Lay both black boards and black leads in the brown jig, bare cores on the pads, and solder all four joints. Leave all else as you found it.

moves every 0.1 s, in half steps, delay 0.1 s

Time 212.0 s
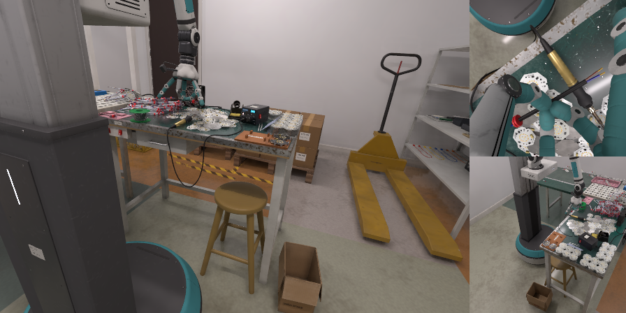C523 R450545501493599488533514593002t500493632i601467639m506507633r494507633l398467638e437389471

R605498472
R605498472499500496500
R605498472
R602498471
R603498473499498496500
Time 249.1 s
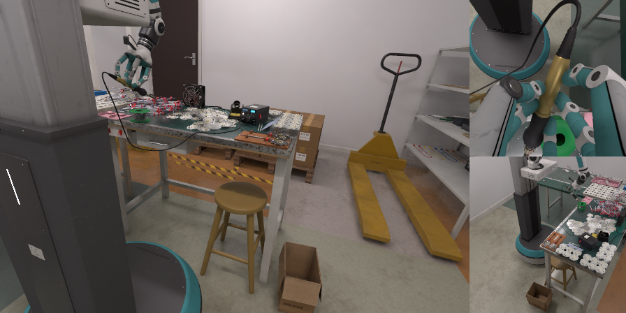C523 R399527487470584455459531586035t500482647i535491647m511512653r478536650l481495647e413383472

R602498460497498499500
R602500460497498499500
R602500460497496499500
R602500460
R602500460
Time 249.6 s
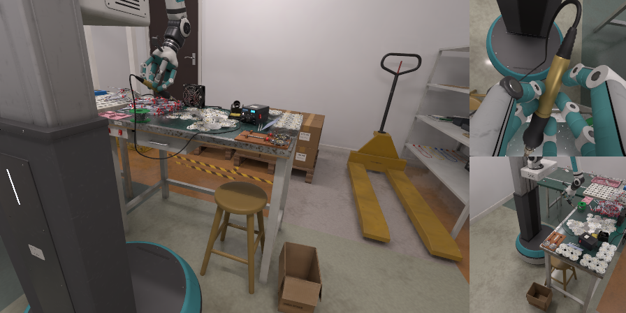C523 R427527477470583453457532584035t500482647i535491647m511512653r478536650l481495647e430382468

R602498460500498500500
R602498460498496501500
R602500460497496499500
R602500460
R602498460499498498500
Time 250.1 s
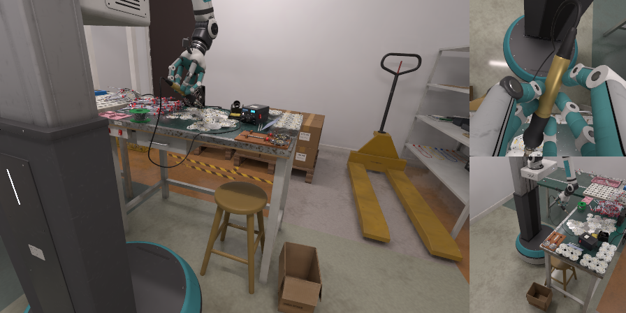C523 R455527466471583452456532584035t500482647i535491647m511512653r478536650l481495647e447383461

R603498462497496499500
R603500462
R603500462
R602500460497498499500
R602500460498496501500
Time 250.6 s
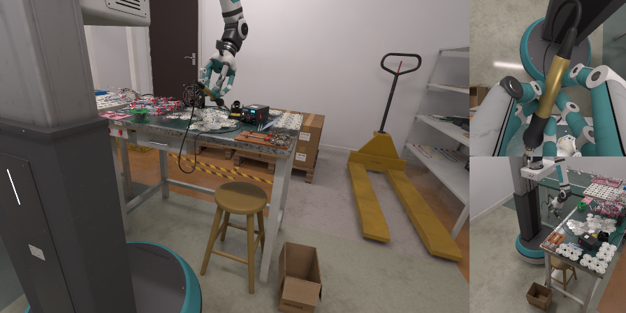C523 R483527456471582451455533583035t500482647i535491647m511512653r478536650l481495647e462387453

R601500461
R601498462
R601498462497498499500
R601498461497496499500
R601500461
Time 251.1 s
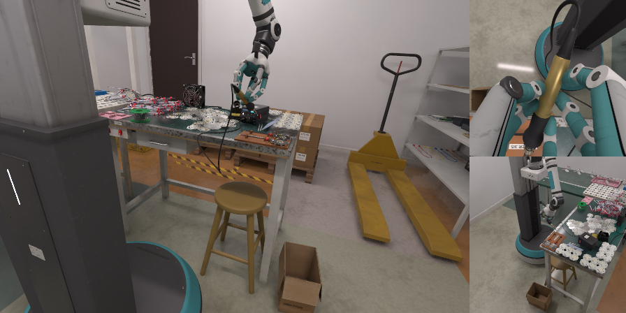C523 R511527445471581449453534581035t500482647i535492647m511512653r478536650l481495647e475395445

R597504462
R584518467499498498500
R568536475
R543548484497498499500
R520554490
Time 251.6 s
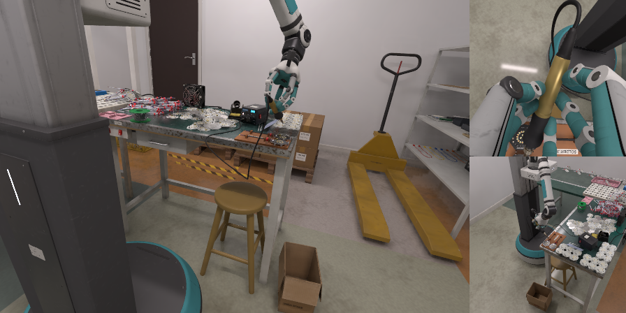C523 R535533437472581449452534581035t500482647i535492647m511512653r478536650l481495647e485409438

R505548496
R499538498
R496520501
R496506501
R498498501502498499500
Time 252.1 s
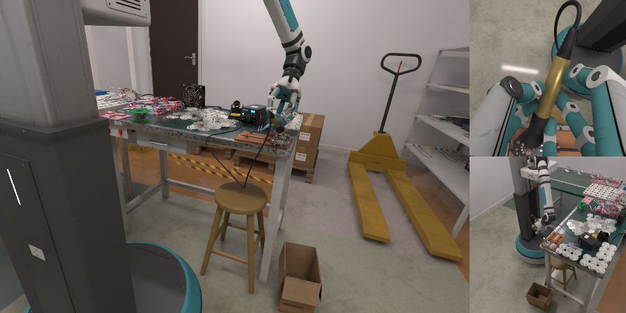C523 R536543436472581448451535580035t500482647i535492647m511512653r478536650l481495647e489420439

hold
hold
hold
hold
R496496500
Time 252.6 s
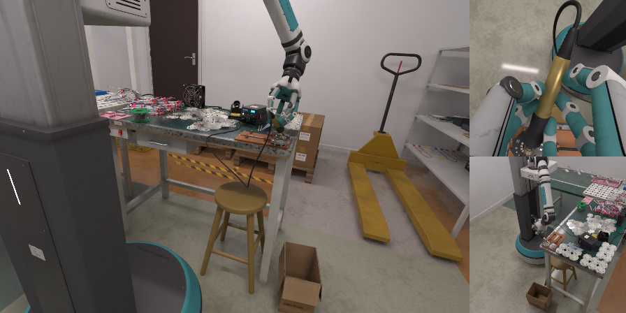C523 R536544436472581448451534580035t500482647i535492647m511512653r478536650l481495647e488420439

hold
R496496500
hold
R497498499
hold
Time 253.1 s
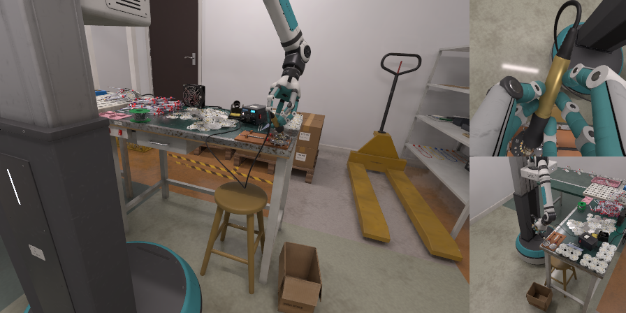C523 R536543436473581448451534580035t500482647i535492647m511512653r478536650l481495647e488419439

hold
R488500515
R480502533
R478504538
R480504537
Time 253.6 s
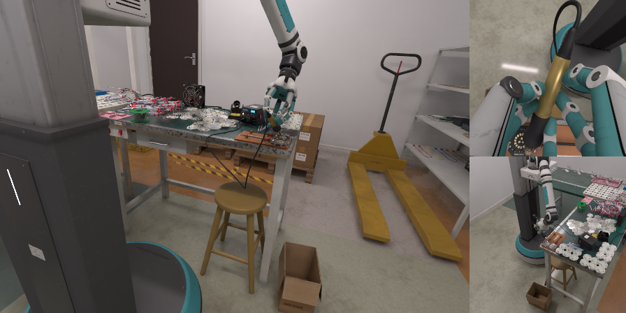C523 R533544441473581448451534580035t500482647i535492647m511512653r478536650l481495647e487420441

R485506529
R491510521
R493512511
R498510505
hold
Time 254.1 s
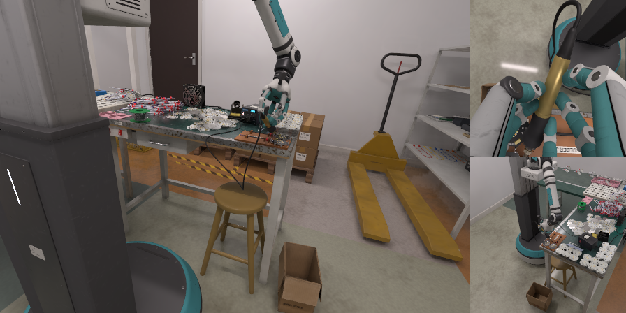C523 R531547447472581448451535580035t500482647i535492647m511512653r478536650l481495647e486423445

hold
R498498501
hold
hold
hold
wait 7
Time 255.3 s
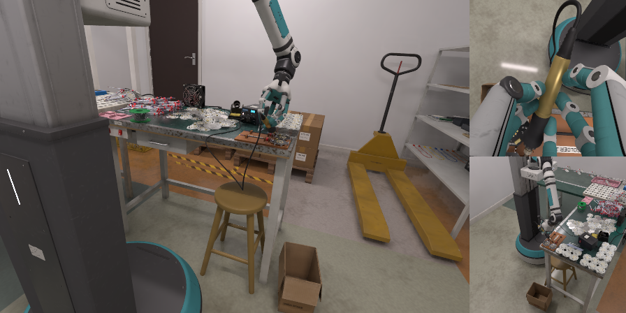C523 R531547447472581448451534580035t500482647i535492647m511512653r478536650l481495647e486424445

hold
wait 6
R497492499
R497488499
R499486496
R499486496
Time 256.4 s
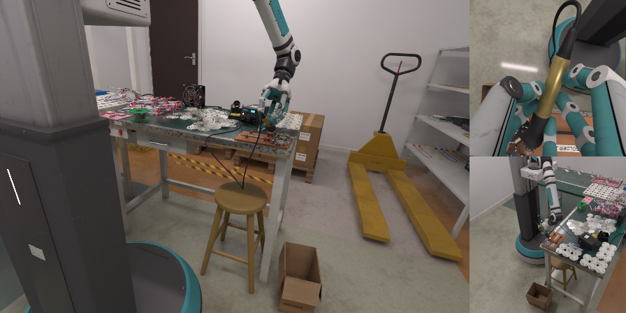C523 R531546448473581448451534580035t500482647i535492647m511512653r478536650l481495647e486422445

R497490497
hold
hold
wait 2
R497500491
R494502485
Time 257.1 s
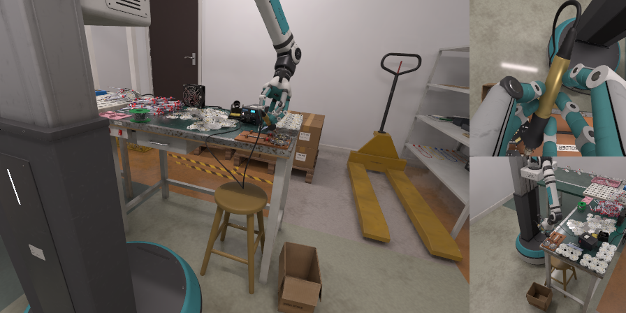C523 R531545447472581448451534580035t500482647i535492647m511512653r478536650l481495647e486421445

R496504489
R497508497
R498508501
R498506501
hold
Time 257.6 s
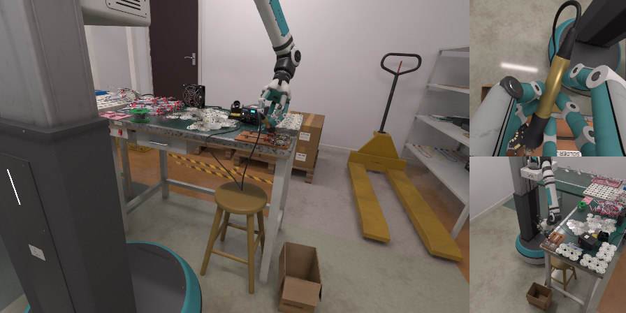C523 R530547445472581448451534580035t500482647i535492647m511512653r478536650l481495647e486422444

R497500499
hold
hold
hold
hold
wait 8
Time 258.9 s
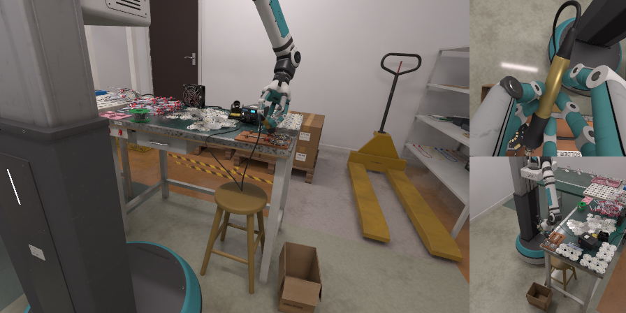C523 R530548445473581448451534580035t500482647i535492647m511512653r478536650l481495647e486422444

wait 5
R497496499
R497492499
R496486495
R490480485
R485478476
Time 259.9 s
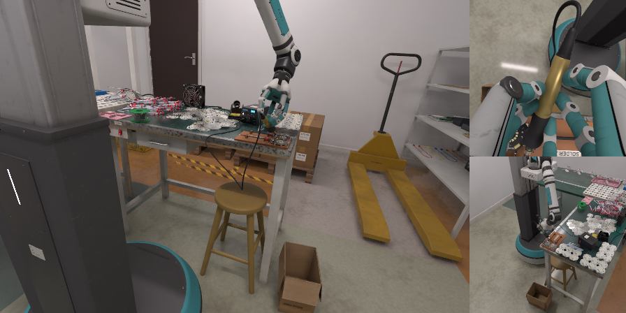C523 R530546445473581448451534580035t500482647i535492647m511512653r478536650l481495647e486421444

R489484483
hold
hold
hold
hold
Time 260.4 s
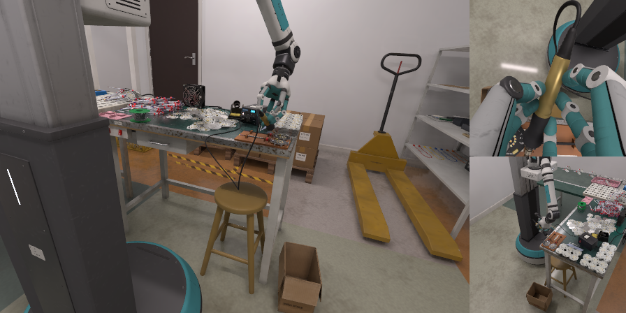C523 R528544442473581448451534580035t500482647i535492647m511512653r478536650l481495647e486417443

hold
hold
R497498499
hold
R497492499
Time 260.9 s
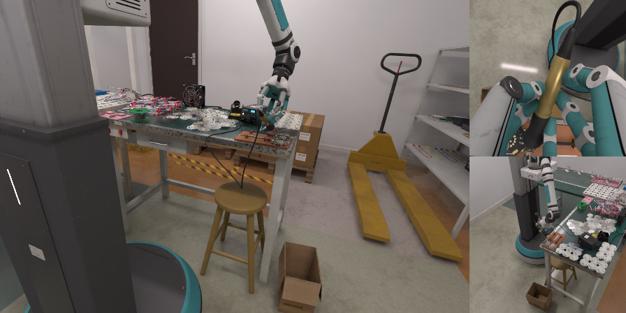C523 R528544442472581448451534580035t500482647i535492647m511512653r478536650l481495647e486417443

R497470499
R496446500
R484432504
R466434511500502500500
R436454522
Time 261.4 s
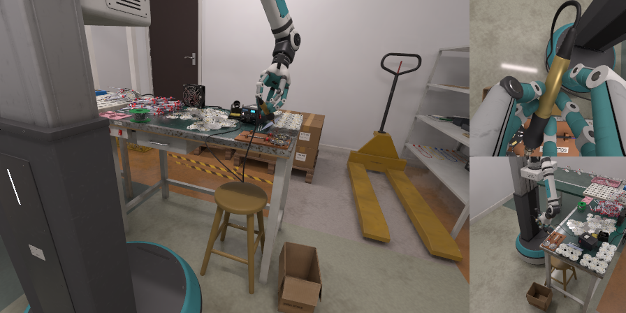C523 R526532443473581448451534580035t500482647i535492647m511512653r478536650l481495647e483408442

R411476531500502500500
R397490534
R395496534502502499500
R394498535
R395498534502504499500
